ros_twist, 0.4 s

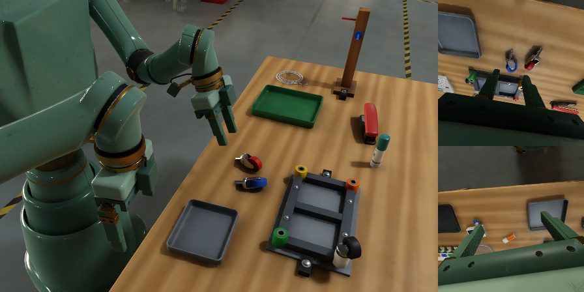R 445 -349 177, 0 0 -100, 0 100 0, 110. L 540 -51 144, 34 -8 -94, 21 98 -1, 44. Camera 664 -706 638, -17 77 -62, 98 22 1

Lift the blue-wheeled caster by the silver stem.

right_twist: {linear: {x: 0.000, y: 0.000, z: 0.000}, angular: {x: 0.00, y: 0.00, z: 0.00}}
right_gripper: {position: 0.110}
left_twist: {linear: {x: 0.025, y: -0.014, z: -0.108}, angular: {x: 0.00, y: 0.00, z: 0.00}}
left_gripper: {position: 0.044}
